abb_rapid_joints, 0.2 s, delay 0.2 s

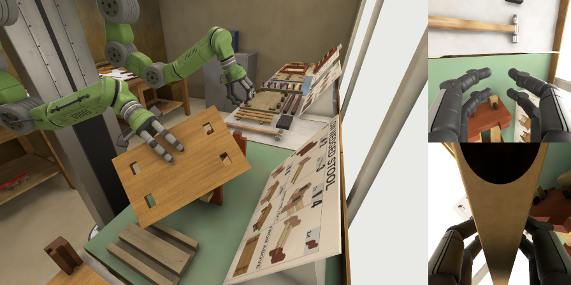R joints -25 -39 49 99 130 68 53, 534 -108 208, 86 -9 -51, -34 63 -69, 11, tips 19 -12 146, 18 15 147, -18 14 146, -18 -13 146. L joints 16 -14 61 75 138 121 -58, 548 334 208, 39 11 -92, 92 -2 39, 25, tips 18 20 147, 18 -21 146, -18 -19 147, -18 20 146. Torso joints 775. Base. Camera 825 -410 485, -43 74 -52, 88 48 -4
T_ROB_R: MoveAbsJ [-25.2,-38.7,49.1,98.6,129.6,67.6,53.3], vmax, fine, tool0;
T_ROB_R: g_MoveTo 10.8;
T_ROB_R: Set_thumb [19.0,-11.9,146.1];
T_ROB_R: Set_index [18.4,14.9,146.6];
T_ROB_R: Set_middle [-18.4,14.3,145.7];
T_ROB_R: Set_ring [-18.4,-12.8,145.8];
T_ROB_L: MoveAbsJ [16.3,-14.4,61.1,74.9,138.4,121.0,-57.8], vmax, fine, tool0;
T_ROB_L: g_MoveTo 24.8;
T_ROB_L: Set_thumb [18.3,20.2,146.8];
T_ROB_L: Set_index [18.4,-20.5,146.3];
T_ROB_L: Set_middle [-18.4,-19.4,146.5];
T_ROB_L: Set_ring [-18.4,20.1,146.4];
Set_torso [775.4];
Set_base [0.0,0.0,0.0];

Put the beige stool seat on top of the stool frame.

T_ROB_R: MoveAbsJ [-33.6,-37.8,42.0,98.2,119.4,53.1,60.8], vmax, fine, tool0;
T_ROB_R: g_MoveTo 0.6;
T_ROB_R: Set_thumb [18.8,20.0,125.8];
T_ROB_R: Set_index [18.4,-30.6,114.9];
T_ROB_R: Set_middle [-18.4,-28.7,116.1];
T_ROB_R: Set_ring [-18.4,28.7,116.4];
T_ROB_L: MoveAbsJ [16.3,-14.4,61.1,75.0,138.5,121.0,-57.8], vmax, fine, tool0;
T_ROB_L: g_MoveTo 24.6;
T_ROB_L: Set_thumb [18.3,20.5,146.4];
T_ROB_L: Set_index [18.4,-20.3,146.3];
T_ROB_L: Set_middle [-18.4,-18.9,146.2];
T_ROB_L: Set_ring [-18.4,20.2,146.3];
Set_base [0.1,0.0,0.0];
